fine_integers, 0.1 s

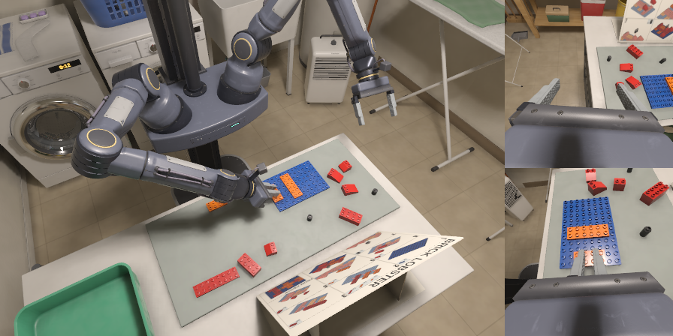R 470 48 891, 2 73 -68, 100 -3 0, 14. L 457 450 1004, 75 -14 -64, -18 -98 0, 110. Base. Camera 909 -254 1748, -52 27 -81, 49 87 -2
47030,4796,89122,-17623,-17153,-7756,1443,45744,45029,100377,27704,-2453,12915,11000,0,0,0

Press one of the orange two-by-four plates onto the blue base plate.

46913,4687,87580,-17665,-17156,-7694,1444,45745,45030,100348,27710,-2452,12902,11000,-5,-2,0
